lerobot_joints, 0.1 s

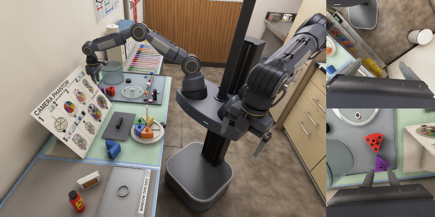R joints 41 48 1 47 -17 72 11, 487 -615 101, 0 0 -100, 75 66 0, 38. L joints -17 5 -23 94 -18 80 -3, 397 322 308, 0 0 -100, 0 100 0, 110. Torso joints 575. Base. Camera 854 459 758, -52 -58 -63, -76 64 4
{"right_j1.pos": 41.3, "right_j2.pos": 48.0, "right_j3.pos": 1.1, "right_j4.pos": 47.3, "right_j5.pos": -16.6, "right_j6.pos": 71.9, "right_j7.pos": 11.1, "right_grip.pos": 35, "left_j1.pos": -17.4, "left_j2.pos": 5.0, "left_j3.pos": -23.2, "left_j4.pos": 94.0, "left_j5.pos": -18.3, "left_j6.pos": 79.9, "left_j7.pos": -2.7, "left_grip.pos": 100, "t1.pos": 575.5, "forward.pos": 0.0, "left.pos": 0.0, "turn_left.pos": 0.0}

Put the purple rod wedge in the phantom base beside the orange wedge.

{"right_j1.pos": 41.4, "right_j2.pos": 48.2, "right_j3.pos": 1.1, "right_j4.pos": 47.5, "right_j5.pos": -16.6, "right_j6.pos": 71.6, "right_j7.pos": 10.9, "right_grip.pos": 35, "left_j1.pos": -17.4, "left_j2.pos": 5.0, "left_j3.pos": -23.2, "left_j4.pos": 94.0, "left_j5.pos": -18.3, "left_j6.pos": 79.9, "left_j7.pos": -2.7, "left_grip.pos": 100, "t1.pos": 575.5, "forward.pos": 0.0, "left.pos": 0.0, "turn_left.pos": 0.0}
